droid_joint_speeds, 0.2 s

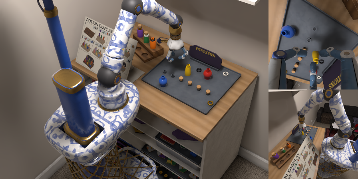R joints -3 31 -14 104 10 46 -12, 516 -61 130, 1 0 -100, 100 -6 1, 36, tips 0 -26 133, 23 13 133, -22 13 133. Torso joints 588. Base. Camera -722 -920 1409, 50 49 -71, 64 -76 -7

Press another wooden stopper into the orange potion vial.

[0.47, 0.18, 0.09, 0.19, 0.07, -0.39, -0.62, 0.75, 0.000, 0.000, 0.000, 0.000, 0.000, 0.000, 0.000, 0.000, 0.000, 0.000, 0.000, 0.000, 0.00]
